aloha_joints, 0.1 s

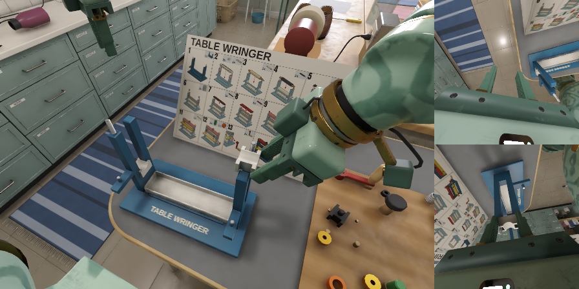R joints 102 23 -77 119 -110 86 160, 373 47 233, -2 48 -88, -100 -4 0, 37. L joints 118 65 -86 81 -144 146 112, 501 458 289, -1 1 -100, -45 -89 0, 41. Torso joints 264. Base. Head 25 49. Camera 168 33 496, 60 28 -75, 42 -91 0
[2.061, 1.128, -1.495, 1.422, -2.513, 2.546, 1.962, 0.37, 1.779, 0.395, -1.340, 2.083, -1.919, 1.507, 2.793, 0.33, 0.264, 0.000, 0.000, 0.000, 0.430, 0.847]

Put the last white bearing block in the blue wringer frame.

[2.061, 1.128, -1.495, 1.422, -2.513, 2.546, 1.962, 0.37, 1.771, 0.398, -1.346, 2.089, -1.928, 1.501, 2.797, 0.24, 0.264, 0.000, 0.000, 0.000, 0.429, 0.847]
